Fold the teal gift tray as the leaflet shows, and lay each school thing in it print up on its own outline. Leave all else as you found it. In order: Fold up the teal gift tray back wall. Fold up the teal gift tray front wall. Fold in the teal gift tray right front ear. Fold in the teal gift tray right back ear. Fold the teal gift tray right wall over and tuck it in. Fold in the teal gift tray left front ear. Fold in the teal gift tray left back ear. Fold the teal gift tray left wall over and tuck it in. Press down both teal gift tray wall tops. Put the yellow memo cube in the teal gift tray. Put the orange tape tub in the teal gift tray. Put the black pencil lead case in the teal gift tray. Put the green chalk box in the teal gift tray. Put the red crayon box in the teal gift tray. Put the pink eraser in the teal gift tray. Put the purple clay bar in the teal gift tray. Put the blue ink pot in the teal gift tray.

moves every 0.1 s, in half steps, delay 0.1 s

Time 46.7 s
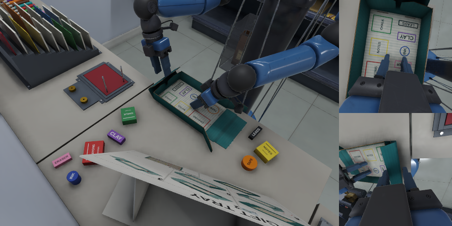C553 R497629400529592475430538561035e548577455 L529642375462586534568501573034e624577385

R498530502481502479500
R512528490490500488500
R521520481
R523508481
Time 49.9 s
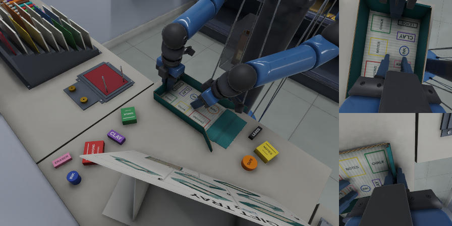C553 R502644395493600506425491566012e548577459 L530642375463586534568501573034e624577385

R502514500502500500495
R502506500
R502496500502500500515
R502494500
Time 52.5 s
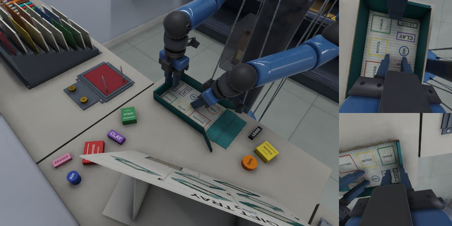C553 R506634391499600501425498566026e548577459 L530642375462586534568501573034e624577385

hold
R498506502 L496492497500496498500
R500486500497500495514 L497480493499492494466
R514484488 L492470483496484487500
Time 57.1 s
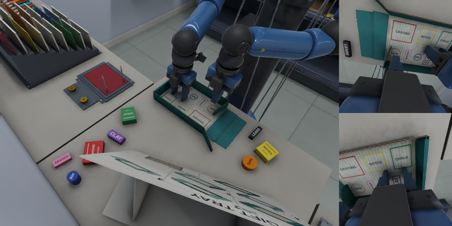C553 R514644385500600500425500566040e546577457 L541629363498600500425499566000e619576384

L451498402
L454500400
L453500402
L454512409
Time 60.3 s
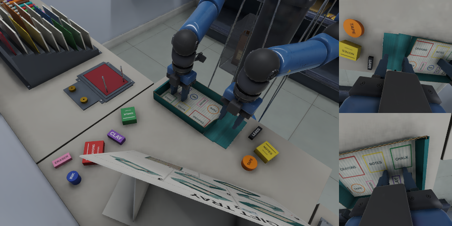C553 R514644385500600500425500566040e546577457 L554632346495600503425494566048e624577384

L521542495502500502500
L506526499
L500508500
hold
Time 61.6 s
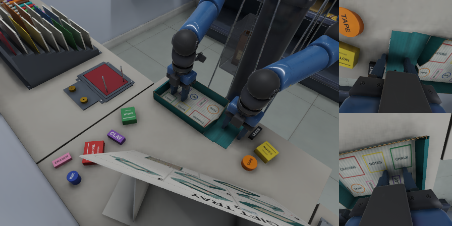C553 R514644385500600500425500566040e546577457 L558644346496600503425495565051e628577386

L491500505
L494494501
L493488503
L493486503
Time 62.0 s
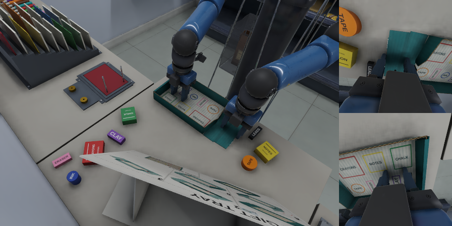C553 R514644385500600500425500566040e546577457 L557643347496600503425495565051e627577385

L500496498
L505510493
L505514495
L500512498
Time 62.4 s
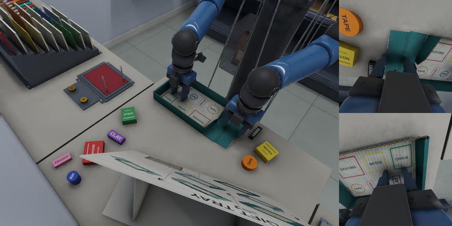C553 R514644385500600500425500566040e546577457 L558644346496600504425494566050e628577386

L494506501
L489504505
L489498505
L492492503
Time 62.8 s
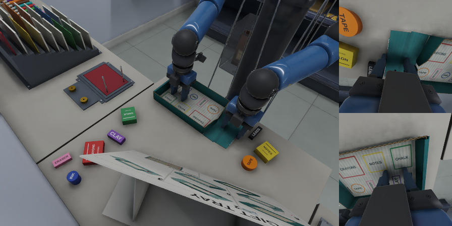C553 R514644385500600500425500566040e546577457 L557644347496600503424495565050e627577385

L493484503
L491478505
L489474507
L487472508
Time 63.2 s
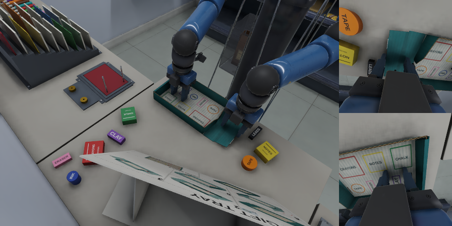C553 R514644385500600500425500566040e546577457 L557640347496600504425495565051e627577385

L484470510
L482470512
L480470515
L477472517
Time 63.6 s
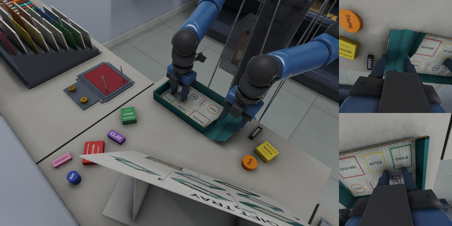C553 R514644385500600500425500566040e546577457 L554634349496600504425495565050e626577385

L475474517
L475476519
L475480517
L478486515502500500500
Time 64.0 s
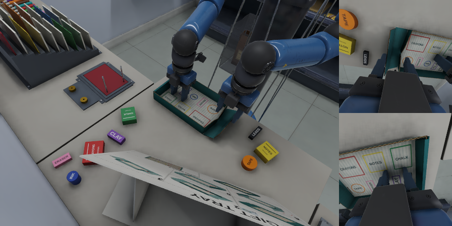C553 R514644385500600500425500566040e546577457 L550628353496600504425494566050e624577384

L484492510
hold
L498502500
hold
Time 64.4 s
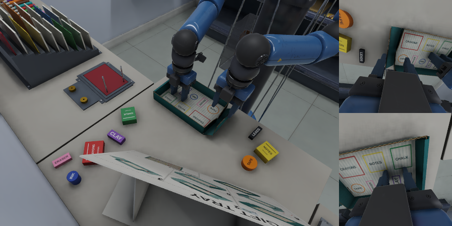C553 R514644385500600500425500566040e546577457 L547626355496600504425494566050e623577384

L503502494500500500460
L526504475498500498460
L549506454497500495460
L558512446497500495500
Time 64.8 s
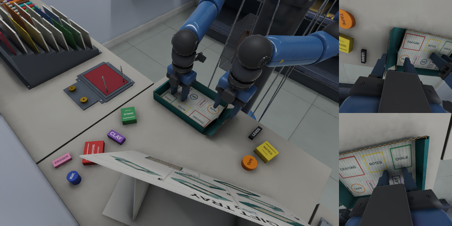C553 R514644385500600500425500566040e546577457 L551627352497600503425495566050e625577384

L556522447497500495500
L546538458497500495500
L535550469497500495463
L518552484496500497500
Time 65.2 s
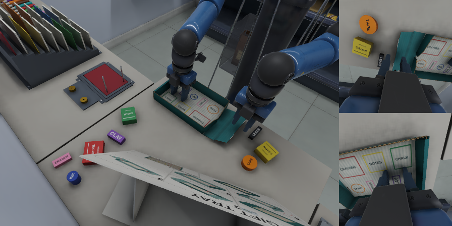C553 R514644385500600500425500566040e546577457 L563633342500600502425499566016e629577386

L500546498
L489522507
L482494512
L480474513
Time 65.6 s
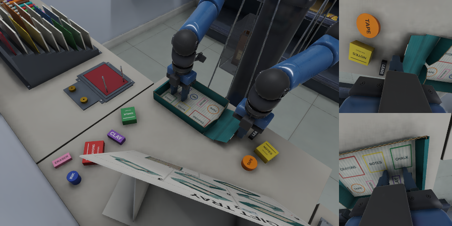C553 R514644385500600500425500566040e546577457 L563640342500600500425500566000e628577386

L480464515
L477462517
L475466519
L475472519
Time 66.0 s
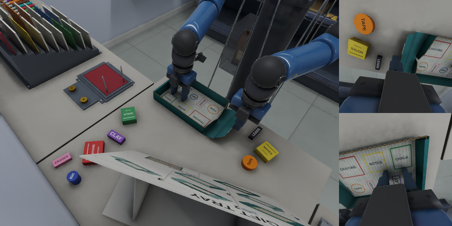C553 R514644385500600500425500566040e546577457 L559633345500600500425500566000e627577385

L475478519
L473484520
L473490520
L473496520
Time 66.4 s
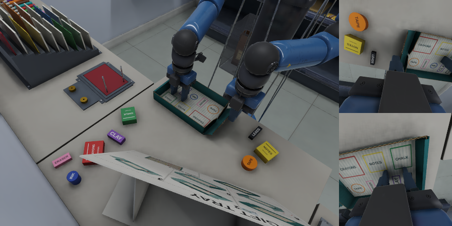C553 R514644385500600500425500566040e546577457 L553628350500600500425500566000e624577384

L473500518
L482502512
hold
hold
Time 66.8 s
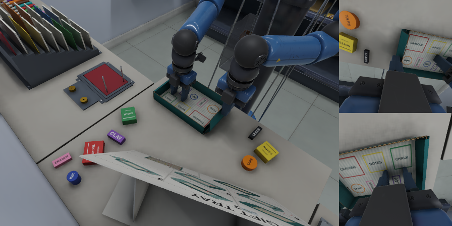C553 R514644385500600500425500566040e546577457 L549628353500600500425500566000e622577384

hold
hold
hold
L500502498505500505535
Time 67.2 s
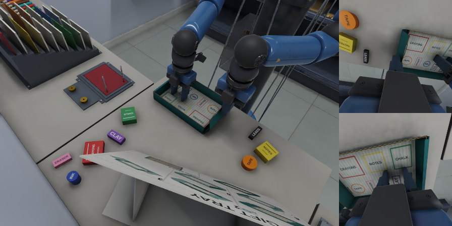C553 R514644385500600500425500566040e546577457 L549628353500600500425500566000e622577384

L498504498510500512500
L500510498516500518500
L500516498521500523500
L498520500525500526500
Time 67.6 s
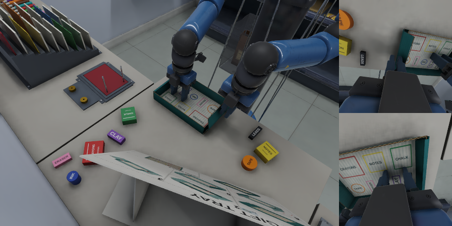C553 R514644385500600500425500566040e546577457 L550629353487598512426483565023e626577385

L496522501524500528500
L491522505522500527500
L487518508521500525500
L482512514516498518500
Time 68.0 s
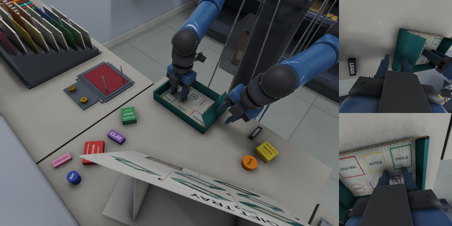C553 R514644385500600500425500566040e546577457 L548633354467590529432456559035e630577387

L477506517509500509500
L475502521
L475500519499500496500
L482504514488500484500
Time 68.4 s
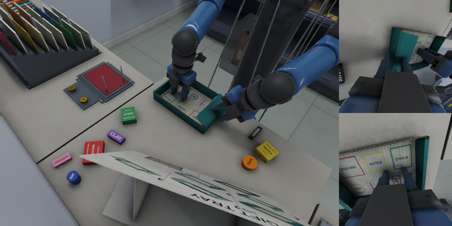C553 R514644385500600500425500566040e546577457 L544634358464588532434452557035e629577386

L491506505479500477497
L498506500478500473500
L500508498476500472500
L498510498476500472500
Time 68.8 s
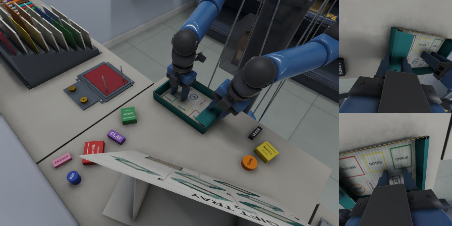C553 R514644385500600500425500566040e546577457 L543635359482597516427476564035e625577385

L498510498478500473500
L501512496479500475497
L503514496482500481500
L501510496492500489500
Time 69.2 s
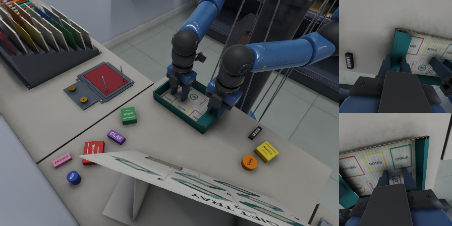C553 R514644385500600500425500566040e546577457 L543637359499600501424498565029e620577383

L500506498
L500502498500500500500
hold
hold
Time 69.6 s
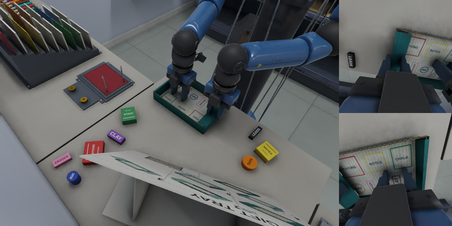C553 R514644385500600500425500566040e546577457 L543638358502600499424502565029e618576383

L503512494499500496495
L507522491495500493500
L509524491493500491500
L512522490493500491500
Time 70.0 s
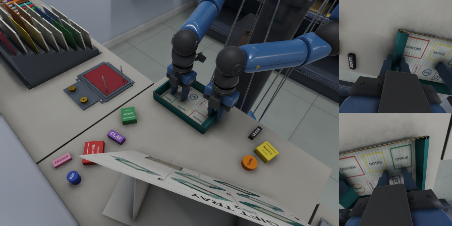C553 R514644385500600500425500566040e546577457 L545641357506600495425507565025e617576383

hold
L507512493499500496492
hold
L507512493499500496492
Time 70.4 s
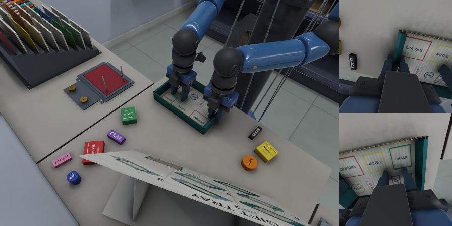C553 R514644385500600500425500567040e546577457 L545641357506600494425509565021e617576383

hold
L507516495499500496500
L507522495
L507528495499500496492
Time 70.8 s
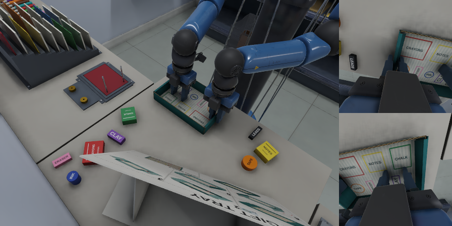C553 R514644385500600500425500567040e546577457 L545641357506600494425508566018e617576383

L507534495
L507538495
hold
L507530497497498493493
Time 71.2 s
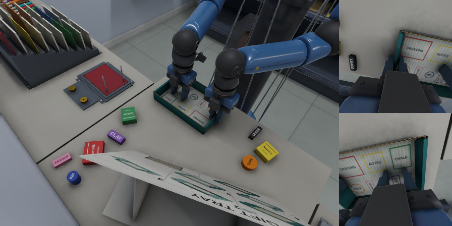C553 R514644385500600499425500567040e546577457 L545642357505600495425507566016e617576383

L507518497
R500506500 L505514497499500494511
R498494502 L504512499
R495478505500498500492 L502502500500500498500
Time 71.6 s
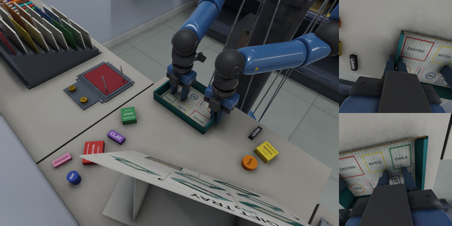C553 R514644385500600500425500566040e546577457 L546642356507600494425509565011e618576383

R491460509 L500482502504500503500
R484452514500500500500 L498460502507500507500
R477452521 L498446502507500509500
R474464525 L491456507505500507500
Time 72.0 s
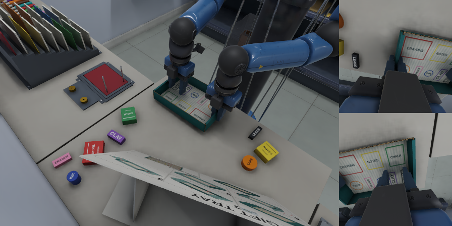C553 R510634388500600500425500566040e547577459 L545635356502600498425503566011e620577383

R475486523 L479482517503500505500
R482508516 L479504517
R491522507500500500494 L489520508
R498526502 L498526502
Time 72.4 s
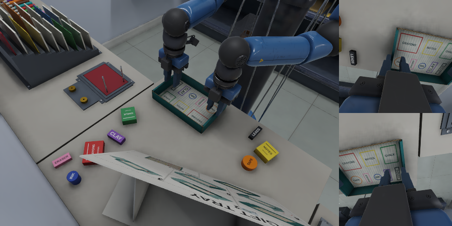C553 R506634392500600500425501566026e548577459 L542634359501600500425501566026e618576383

R500526500 L502528500
R500528500 L502532498
R500528500 L502534498502500498500
hold
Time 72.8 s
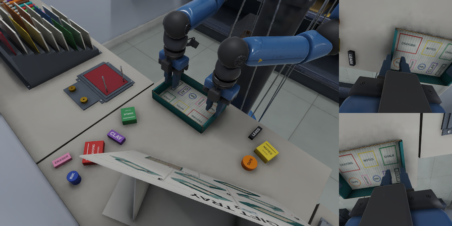C553 R507636392499600500425500566026e548576459 L542634360500600499425501566026e617576383

R491492495500500500500 L495504495500500500500
hold
hold
hold
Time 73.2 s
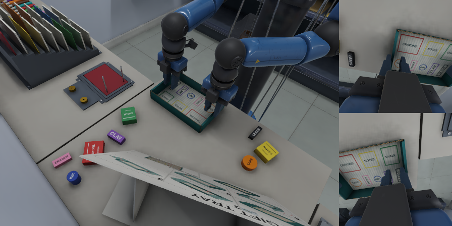C553 R505635391500600500425499566026e548577459 L541634359501600499425501566026e617576383

hold
R502482502 L503486505502500500500
R497470504 L503476507
R491482507 L497486508
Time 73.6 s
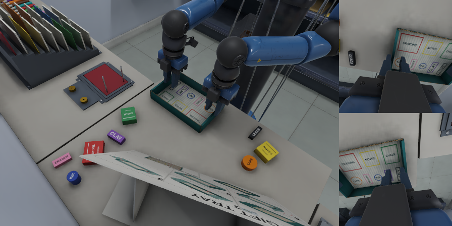C553 R505632391499600500425500566026e548577459 L541631360500600500425500566026e617576383

R488500510 L490502511500500502500
R491514509 L491514507
R495524503 L497524504
R500526500 L500526500
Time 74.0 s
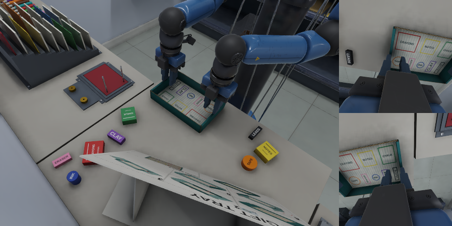C553 R503634393500600500425500566026e548577459 L540634361500600500425500566026e617576383

R500524500 L502524500
R500526500 L502526498
hold
R500526500499500496500
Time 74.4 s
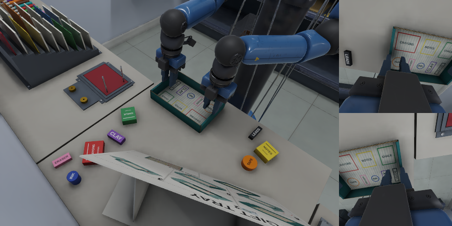C553 R503634393498600500425498566027e548576459 L540634361499600499425500566026e616576383

hold
hold
R500502500 L502504498
R498482502 L505482497504502501540
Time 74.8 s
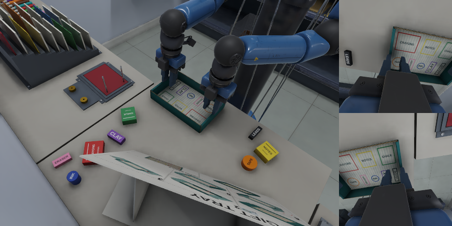C553 R503634393498600500425499566027e548577459 L540634361500600499425501566026e616576383

R482470510 L514472486502506500540
R468468526 L534470473500508500540
R450470541 L556474460500510502540
R432474551 L568478445500512502535
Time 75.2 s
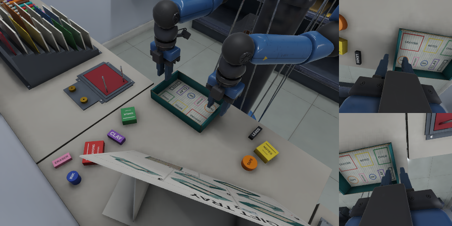C553 R496627398500600499425500566026e549577458 L547628355500600500429500570053e621577383

R423486556 L574490438500512500500
R417496557 L574498436500512498500
R417500557 L574502436500512498500
R421502555 L574502436498512500500
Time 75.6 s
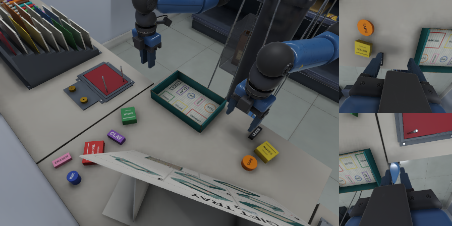C553 R479625411500600499425501566026e546577454 L563626341499600501435499576074e629577386

R437500547 L578500436498512500500
R455500534 L575500440498512498500
R477500517 L562502450498512498500
L544502464498510500500
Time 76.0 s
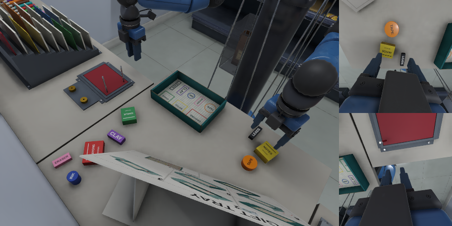C553 R468626418500600499425501566026e541577451 L579626329499600501443499582074e631577389

L521500479498506500500
R500500500 L505500493
hold
hold
